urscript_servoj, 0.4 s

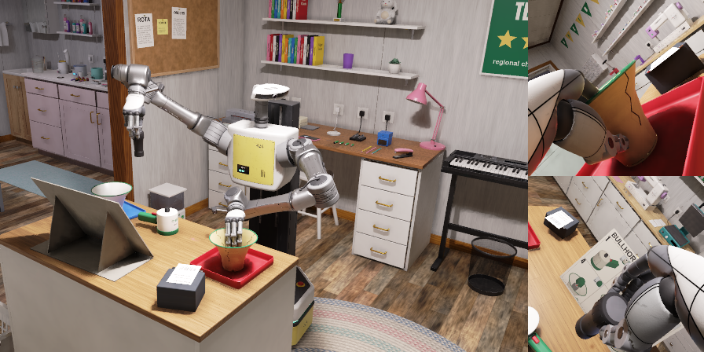R joints 122 71 -93 77 -65 72 -172, 643 -219 392, 0 0 -100, 92 39 0, 34, tips 15 26 134, 25 77 135, 6 75 135, -11 46 60. L joints 74 53 -92 119 9 -107 113, 689 231 59, 50 35 -79, -71 -36 -61, 1, tips 17 -43 134, 26 -61 136, 7 -58 136, -11 -66 131. Torso joints 529. Base. Camera 2044 1039 881, -84 -43 -33, -46 88 3
servoj([2.1316, 1.2460, -1.6199, 1.3371, -1.1425, 1.2563, -2.9959]) # right
rq_move(172) # right
set_thumb([0.015, 0.026, 0.134]) # right
set_index([0.025, 0.077, 0.135]) # right
set_middle([0.006, 0.075, 0.135]) # right
set_ring([-0.011, 0.046, 0.060]) # right
servoj([1.2837, 0.9283, -1.6019, 2.0817, 0.1499, -1.8621, 1.9804]) # left
rq_move(254) # left
set_thumb([0.017, -0.043, 0.134]) # left
set_index([0.026, -0.061, 0.136]) # left
set_middle([0.007, -0.058, 0.136]) # left
set_ring([-0.011, -0.066, 0.131]) # left
set_torso([0.529])
set_base([0.000, 0.000, 0.0000])

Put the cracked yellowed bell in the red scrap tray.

rq_move(208) # right
set_thumb([0.021, 0.065, 0.119]) # right
set_index([0.023, 0.056, 0.129]) # right
set_middle([0.006, 0.056, 0.127]) # right
servoj([1.2910, 0.9319, -1.5926, 2.0891, 0.1577, -1.8676, 1.9711]) # left
rq_move(246) # left
set_thumb([0.017, -0.041, 0.133]) # left
set_index([0.025, -0.063, 0.136]) # left
set_middle([0.007, -0.060, 0.136]) # left
set_ring([-0.011, -0.069, 0.131]) # left
set_base([0.000, 0.000, 0.0002])
